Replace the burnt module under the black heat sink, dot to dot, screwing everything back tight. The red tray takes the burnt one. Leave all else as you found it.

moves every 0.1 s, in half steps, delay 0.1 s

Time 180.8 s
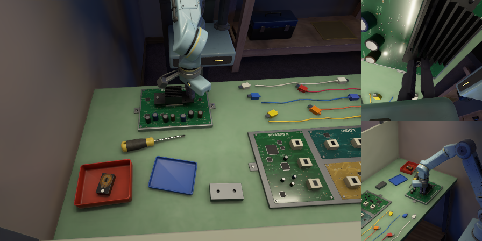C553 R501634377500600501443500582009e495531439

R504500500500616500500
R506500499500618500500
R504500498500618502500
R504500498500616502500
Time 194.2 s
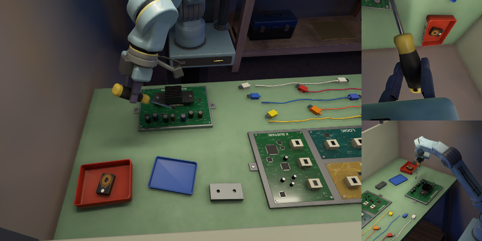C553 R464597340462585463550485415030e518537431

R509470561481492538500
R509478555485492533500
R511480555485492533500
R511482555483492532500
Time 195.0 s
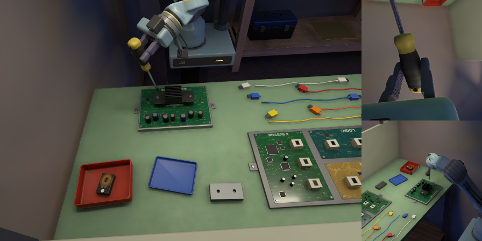C553 R470587365434543438567495426030e555536454

R522532516490496519500
R517526509493496513500
R508514505497498506500
R502506502
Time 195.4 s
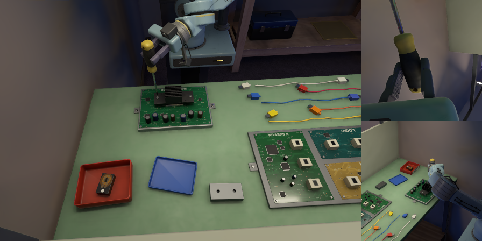C553 R475593370432527432570500429030e572551451

hold
hold
hold
R502502500500496502500
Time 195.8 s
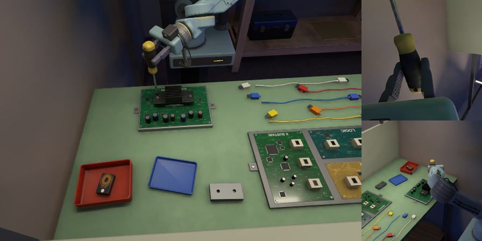C553 R475594370432526432571501429030e573553451

R502506500500492502500
R502508500502490502500
R502510500502488502500
R500512500
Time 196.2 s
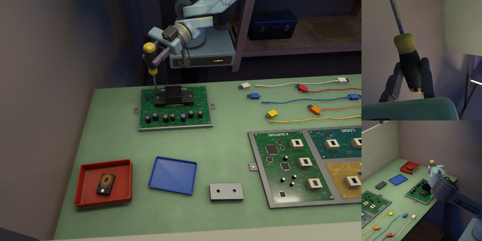C553 R475595370435526428575502434030e572552451

R500510500
R500510500500502500500
R498510500500508500500
R496510498500520500500
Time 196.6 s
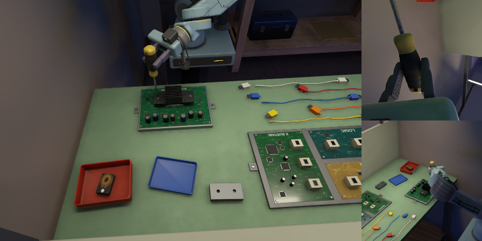C553 R475597370436525427575502434030e571552449

R496512498500530500500
R494512499502540500500
R492512499500546498500
R490510501500548498500
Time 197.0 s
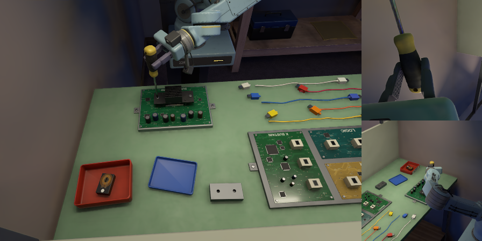C553 R474597370420525445558503418030e578562447

R490512501500548498500
R492512501500548498500e504568457
R492512501500548500500e496564454
R490512503498548500500e486556451
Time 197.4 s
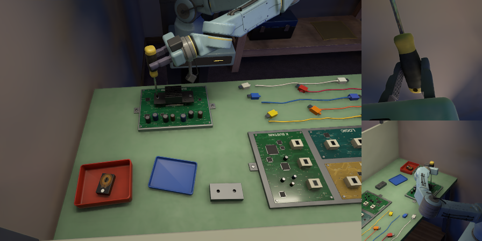C553 R473597370406526476525503403030e582577439

R490512505498548500500e475548448
R490512505498548498500e467546445
R490512505498548498500
R492512505500548500500
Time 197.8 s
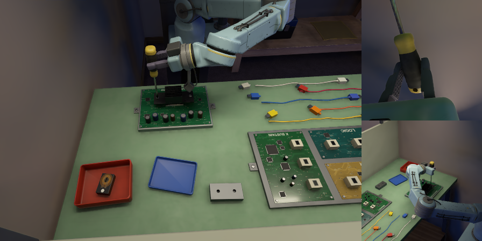C553 R472597371404526510490502400030e577587429

R492512505500548500500
R493512507498548500500
R493512507498548500500
R495512507498548500500
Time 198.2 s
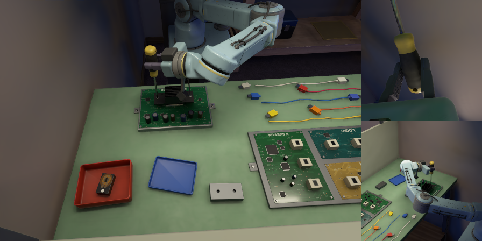C553 R470597372413525542457503410030e566593417

R495512507498548500500
R497510508498548502500
R499510506498548502500
R499510506498544502500
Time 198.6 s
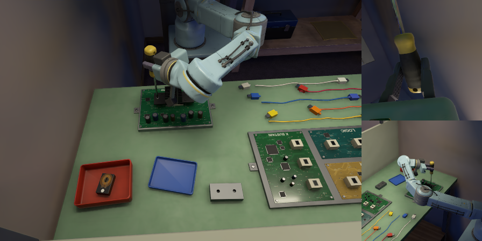C553 R470597374433525570428503431030e550595407

R499510506498540502500e434492478
R498510504498532502500e444484485
R498510502496522500500e461496487
R500510500496512502500e481504494
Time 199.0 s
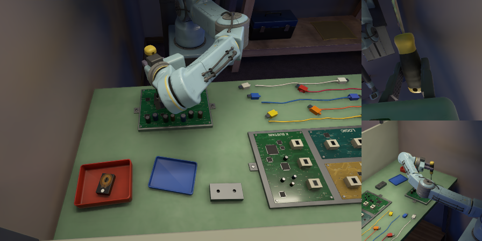C553 R470597375454525585412503452030e536593402

hold
hold
R500510496498498502500
R500508498498496502500
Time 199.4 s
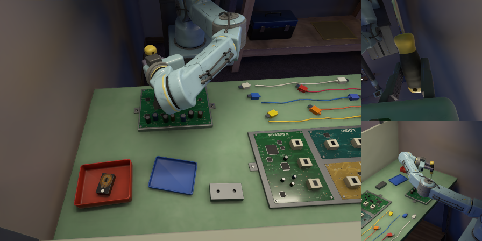C553 R470597375457525587411503454030e534592401

R500506500498492502500
R500504500498488500500
R502500498498490502500
R502498498498494500500
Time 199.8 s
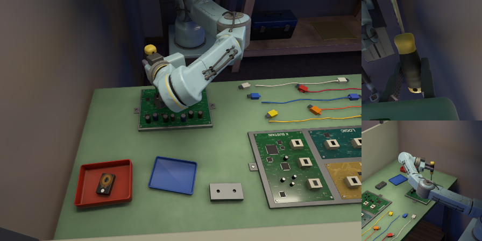C553 R470597375451525583414502449030e537593402

R500496498500490500500
R502496498500484500500
R501498494500472500500
R499500492502460500500
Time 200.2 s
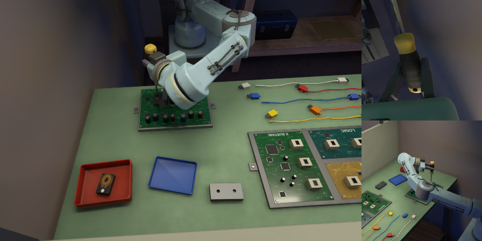C553 R470597375443525578419502441030e541592404

R501500490502452500500
R503502490502450500500
R503504490502448500500
R505504490502446500500
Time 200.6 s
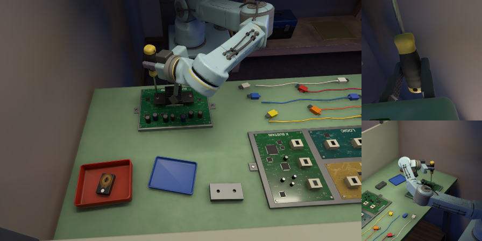C553 R470597373420524554445504417030e556589412

R505504492500444500500
R507506493500444500500e566476562
R508506495500444498500e558474563
R510506495502446498500e548466562
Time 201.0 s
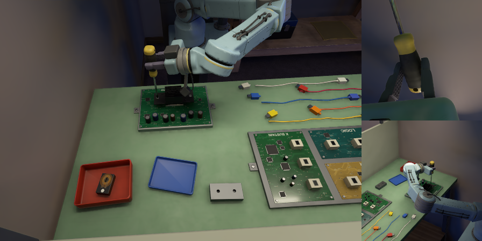C553 R471597371404523516484503401030e571584424

R510506495504446498500
R510506497504444496500
R510506499504446496500
R510506499504448498500
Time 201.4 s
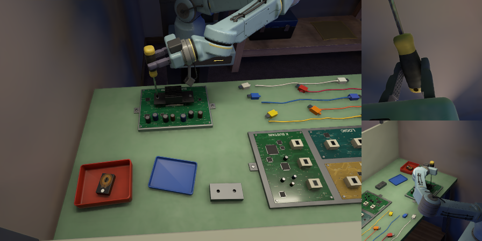C553 R472597370406523475526502404030e580577437

R510508499506454497500
R506508501506464497500
R504510504504480498500
R500510502504500500500
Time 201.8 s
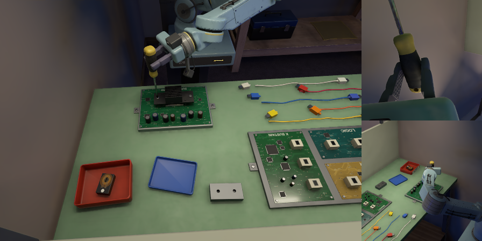C553 R474597370418523448554503416030e581569444

R496512502506518497500
R494512503506534497500
R492512503504544498500
R492512503504548498500
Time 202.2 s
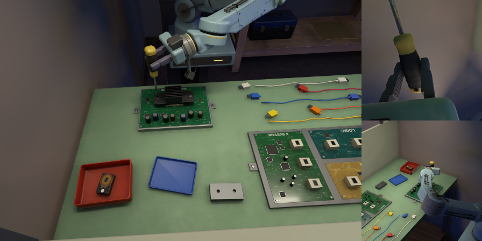C553 R474597370411523461541503409030e581572443

R490512505502548498500
R491512507502550498500
R490512505502550498500
R491512507502548500500
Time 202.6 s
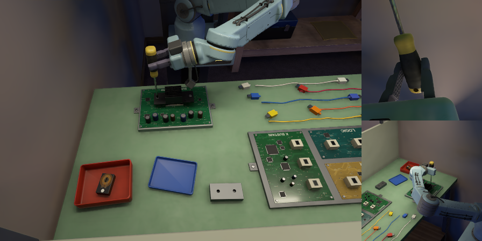C553 R472597370403524494507503400030e579579435

R491512507502550500500
R491512507502548500500
R493512507502542498500
R495512507500530500500
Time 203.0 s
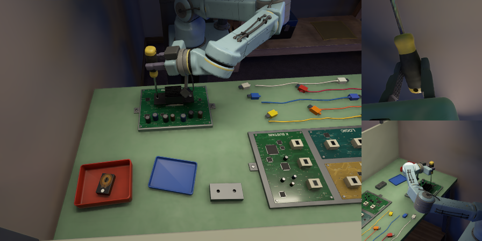C553 R471597371407524527473504404030e571586423

R496512504500520500500
hold
R498512502
hold
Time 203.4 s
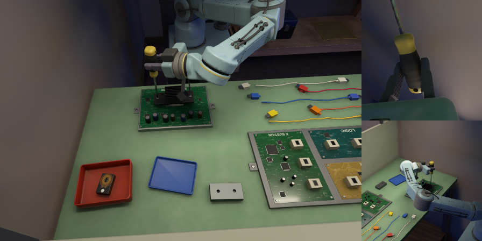C553 R470597371410524537462503407030e566588419

hold
R498510500
R498508500502498498500
R500504498500492498500
R502496498500488500500
R504478500500488500500
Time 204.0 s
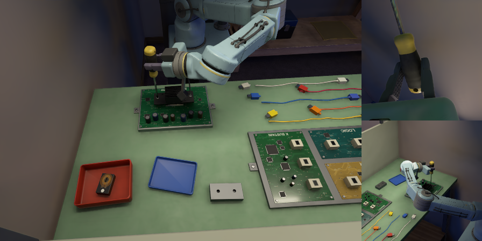C553 R470597371409524535465504406030e567587419

R506462501500486500500
R516454501500476500500
R528454498500466500500
R544462498500454500500
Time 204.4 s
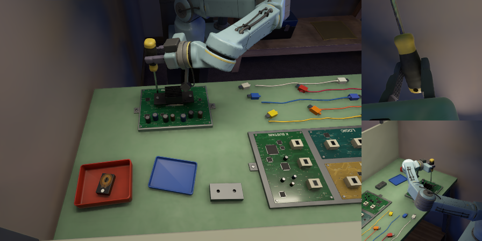C553 R472591371406524523478504403030e571581425

R554478499500446500500
R562492499500442500500
R564498498500440500500
R568500500500440500500
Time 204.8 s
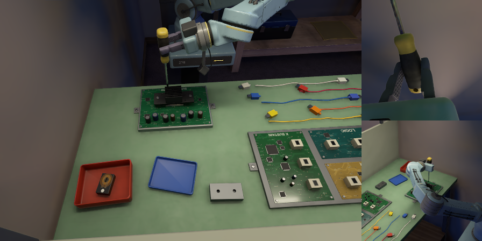C553 R483585371404525485516504401030e582571444

R566502502500442500500
R558510501500442500500
R548520502500446500500
R534532501500454500500
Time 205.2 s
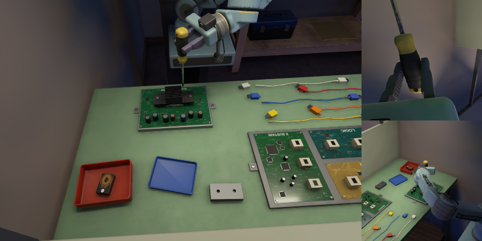C553 R497586371420525445557503418030e587562464

R526538502500460500500
R516530503500472500500
R510520501500482500500
hold
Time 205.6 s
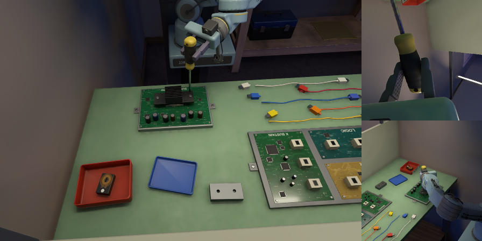C553 R503593371439525425578503438030e588559469

hold
R500500500500500500500
hold
hold
R500502500500496500500
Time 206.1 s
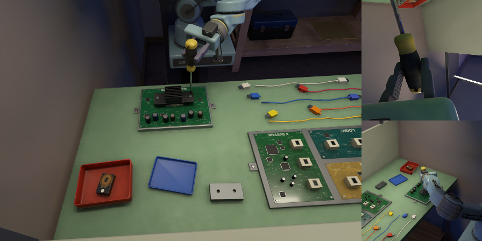C553 R504594371442525422581503441030e587559469

R500504502500492500500
R500508502500488500500
R500510500500488500500
R500510500
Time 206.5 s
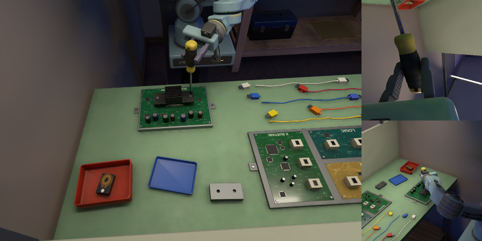C553 R504595371448525419584503447030e586558469

R500510500e507516493
R500510500500502502500e511522493
R500510500500508502500
R498510498500520500500
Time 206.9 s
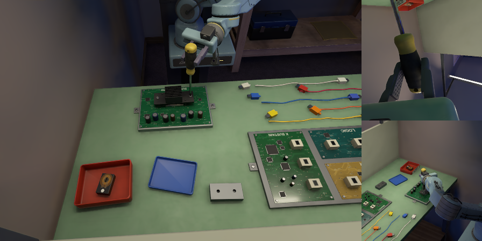C553 R504597371448524418585503447030e587560468

R496510496502532500500
R494510497502540500500
R492510499500546498500
R492510501500548498500
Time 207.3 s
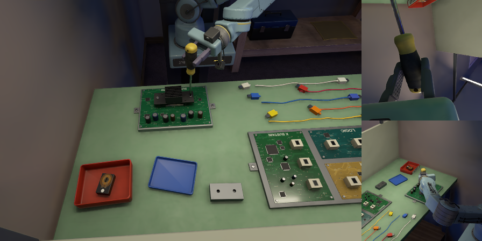C553 R503597371429524433569504428030e591567467

R492510501500548500500
R492510501500548500500
R490510501500548498500
R490510501500548498500
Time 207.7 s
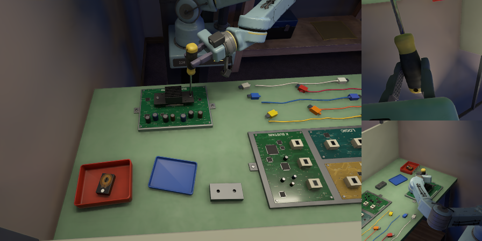C553 R502597371411524462540503408030e593576460

R490510501500548500500
R490510503500548500500
R490510505498546500500
R492510505498548500500
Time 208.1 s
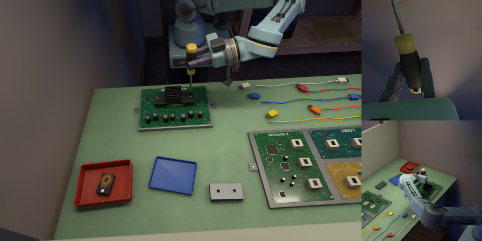C553 R500597371403525495506504400030e590583448

R492510505500548500500
R492510505500548500500
R493510507498548500500
R493510507498548500500
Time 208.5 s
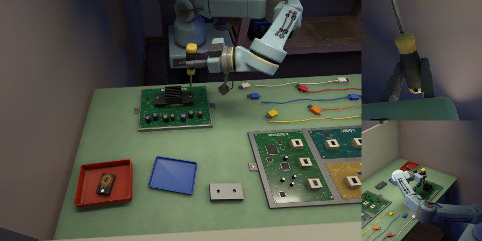C553 R499597372407524529471504404030e582588434

R495510507498548500500
R495510507500548502500
R497510508500548502500
R497510508498546502500
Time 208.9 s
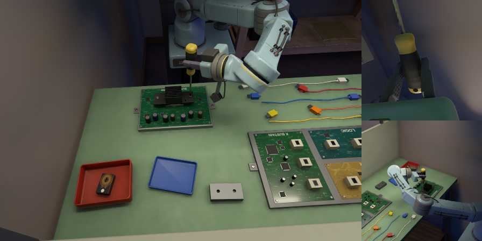C553 R498597374423524559440504420030e570591421

R499510508498542500500
R499510506498532502500
R498510502498522502500
R500510500498514502500
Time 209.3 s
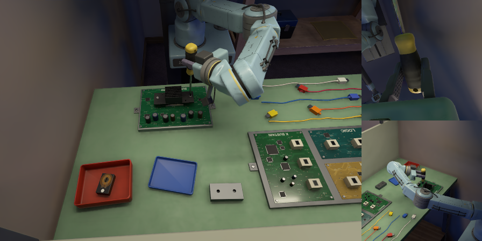C553 R498597375441524577422504438030e559592413

hold
R500510500
hold
hold
R500510498498498502500
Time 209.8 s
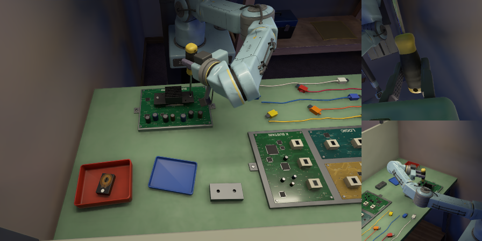C553 R498597375443524579419504441030e557592411

R500508498498496502500
R500506498498492502500
R500504498500490500500
R502500498498490502500
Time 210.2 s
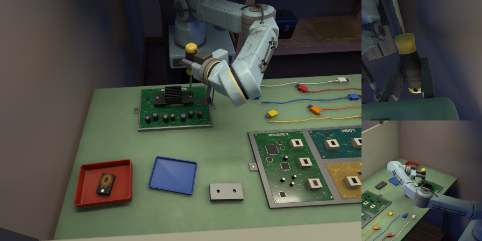C553 R498597375441524577421504438030e558592412

R502498500500492502500
R502496500500492500500
R500496498500486500500
R500498496500472500500
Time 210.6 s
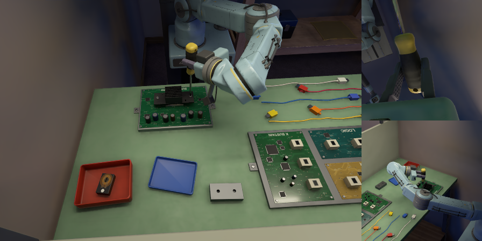C553 R498597375436524573426503433030e561592414

R501500494502462500500
R503500492502454500500
R503502490500448500500e566490562
R505504492500444498500e566488568
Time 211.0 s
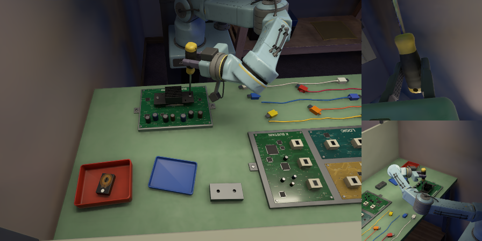C553 R498597374419523554445504416030e571590422

R507504493502446498500
R507506493500444500500
R509506493500444500500
R510506495502446498500
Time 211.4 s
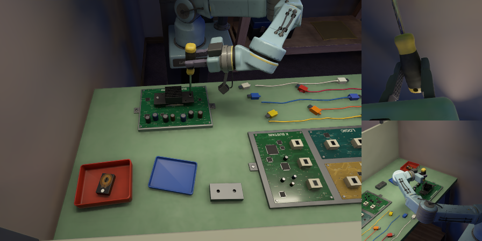C553 R499597372404524516484504401030e585587438

R510506495502444498500
R510506497502446498500
R510506497504446496500
R510506499504446496500
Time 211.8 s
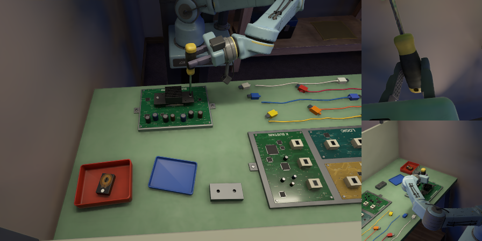C553 R500597371406522475526504403030e592581453

R510506501504446496500
R510508503506454497500
R508508503506464497500
R504510504506480497500
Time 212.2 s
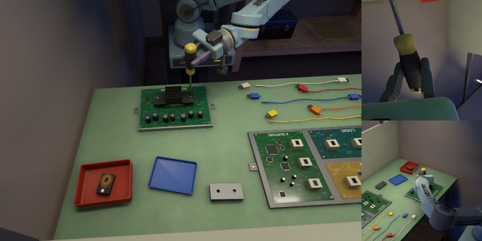C553 R502597371422522441561504421030e593573464

R500510502506498497500
R498512502506516497500
R496512502504532498500
R494512503504542498500
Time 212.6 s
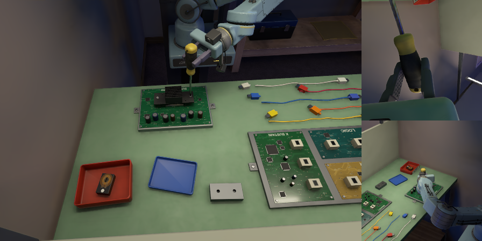C553 R503597371425522438564504423030e593572465

R492512503504546498500
R490512503504548496500
R490512503504548498500
R490512503502550498500
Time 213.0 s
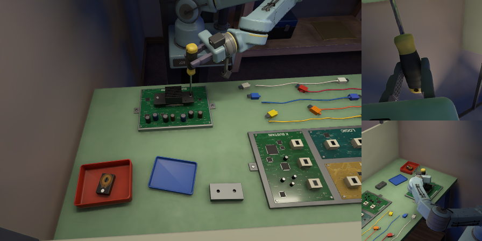C553 R502597371410523464538504408030e593578458

R490512505502546500500
R492512505500536500500
R494512505500526500500
R496512502500516500500
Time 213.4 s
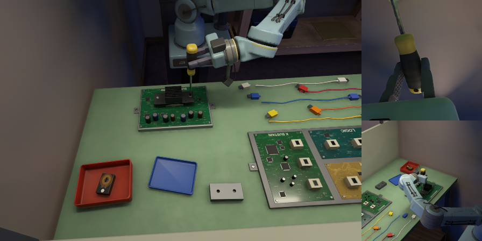C553 R500597371403524492509504400030e590584447

R496512502
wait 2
R496510502502502500500
R498508500502500500500
R500504500502494500500
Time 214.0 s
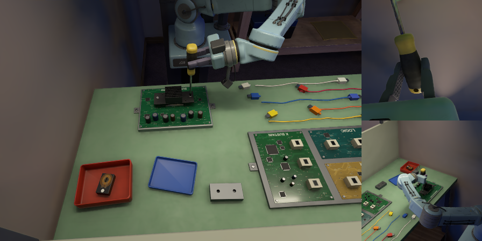C553 R500597371403524497504504400030e589585446

R500498498502490500500
R494482501502492496500
R486466499501498490500
R470456497502504478500
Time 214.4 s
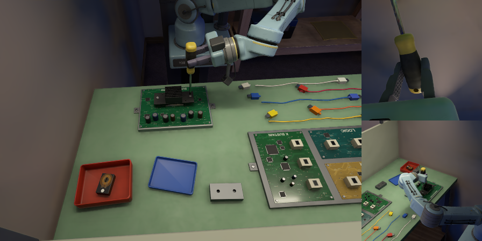C553 R499595371404526492509504401030e589582447

R457458486503506468500
R443478463504502459500
R435498442504498453500
R432518430506496449500
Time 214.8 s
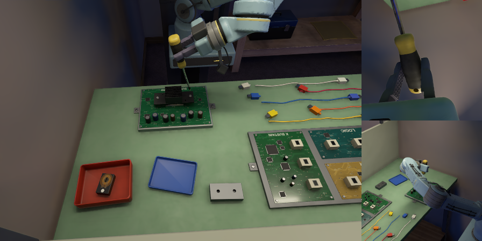C553 R489588366414550496508505400030e576564442

R435530427503492447500
R439542427503490447500
R444546433504490449500
R452552436504490449500e378508436
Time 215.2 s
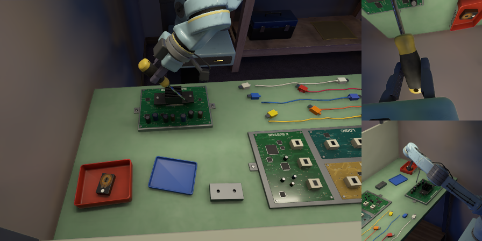C553 R475596350439579494514504401030e548552428

R456558436503492447500e376526437
R460566435503492447500e370542435
R465570439504490449500
R473584448504490449500
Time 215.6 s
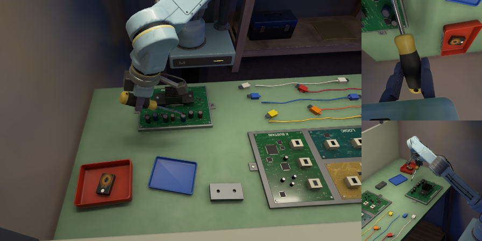C553 R465608337474596494520499402030e521557415

R481598462504492449500
R490602479504494455500
R493606489504494459500
R499590494503494470500
